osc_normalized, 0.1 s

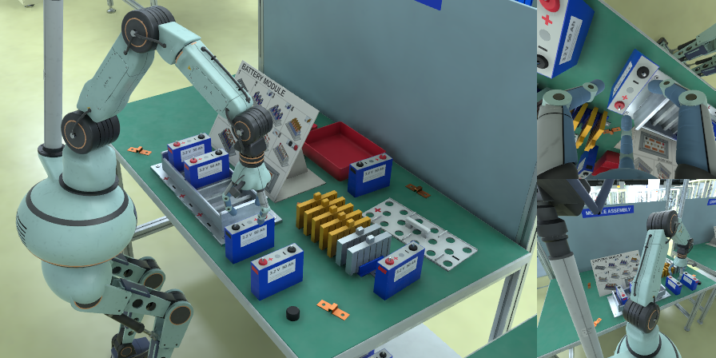R 234 -427 148, -1 3 -100, -10 99 3, 70, tips 0 -43 147, 37 22 146, -37 21 146. Base. Camera -384 -1624 1153, 40 72 -56, 87 -49 0

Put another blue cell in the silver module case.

[0.000, 0.000, 0.000, 0.000, 0.000, 0.000, 0.03, 0.000, 0.000, 0.000, 0.000, 0.000, 0.000, 0.000, 0.000, 0.000, 0.014, -0.073, 0.017]
